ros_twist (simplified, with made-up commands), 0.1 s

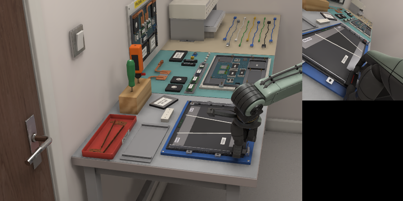R 480 51 5, 6 0 -100, -41 -91 -2, 26, tips 22 25 128, 22 86 129, 8 54 76, -13 52 68. Base. Camera 883 1237 753, -11 -90 -42, -99 14 -5

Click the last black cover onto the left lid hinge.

twist: {linear: {x: 0.001, y: 0.001, z: -0.005}, angular: {x: 0.00, y: 0.00, z: 0.00}}
gripper: {position: 0.011}
thumb: {thumb_x: 0.000, thumb_y: 0.000, thumb_z: 0.000}
index: {index_x: 0.000, index_y: 0.000, index_z: 0.000}
middle: {middle_x: 0.000, middle_y: 0.000, middle_z: 0.000}
ring: {ring_x: 0.000, ring_y: 0.000, ring_z: 0.000}
cmd_vel: {linear: {x: 0.000, y: 0.000}, angular: {z: 0.00}}
